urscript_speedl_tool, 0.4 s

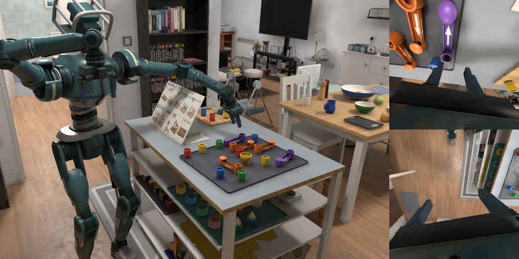R -343 348 1161, 0 100 0, 69 0 72, 110. L 242 665 1738, 32 93 20, -46 -3 89, 49. Base. Camera 779, 0 38 93, 100 -1 0

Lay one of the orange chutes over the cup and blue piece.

speedl(in_tool([0.000, 0.000, 0.000, 0.00, 0.00, 0.00]), a=5) # right
rq_move(0) # right
speedl(in_tool([0.077, -0.226, -0.002, 0.10, 0.07, 0.15]), a=5) # left
rq_move(142) # left
set_base([0.000, 0.000, 0.000])
